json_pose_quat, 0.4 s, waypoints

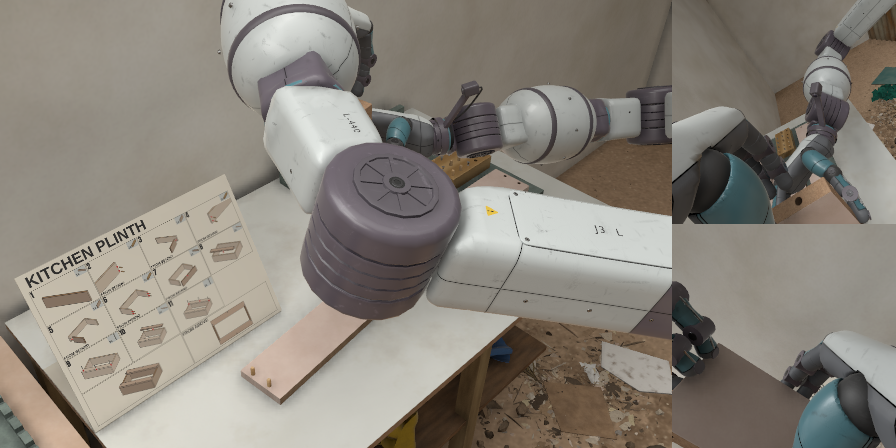R 686 63 421, 11 99 -1, 99 -11 -1, 93, tips 21 1 154, 34 114 155, 9 114 155. L 689 72 540, 0 -1 -100, 12 99 -1, 38, tips 22 -28 153, 30 -87 155, 6 -87 154. Base. Camera 190 902 1078, 40 -66 -63, -85 -52 0
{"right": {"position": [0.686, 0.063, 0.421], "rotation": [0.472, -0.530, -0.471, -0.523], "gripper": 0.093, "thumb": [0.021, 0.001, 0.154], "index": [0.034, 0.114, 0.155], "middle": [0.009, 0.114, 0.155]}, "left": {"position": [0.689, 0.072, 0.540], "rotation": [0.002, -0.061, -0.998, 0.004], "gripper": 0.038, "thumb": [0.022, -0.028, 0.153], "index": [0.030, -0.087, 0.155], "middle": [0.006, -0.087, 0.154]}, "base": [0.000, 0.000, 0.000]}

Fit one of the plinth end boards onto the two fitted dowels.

{"right": {"position": [0.686, 0.063, 0.422], "rotation": [0.470, -0.533, -0.473, -0.521], "gripper": 0.078, "thumb": [0.025, 0.044, 0.151], "index": [0.033, 0.091, 0.155], "middle": [0.009, 0.091, 0.152]}, "left": {"position": [0.688, 0.071, 0.481], "rotation": [0.004, -0.058, -0.998, 0.000], "gripper": 0.030, "thumb": [0.022, -0.032, 0.153], "index": [0.030, -0.082, 0.155], "middle": [0.006, -0.083, 0.154]}}
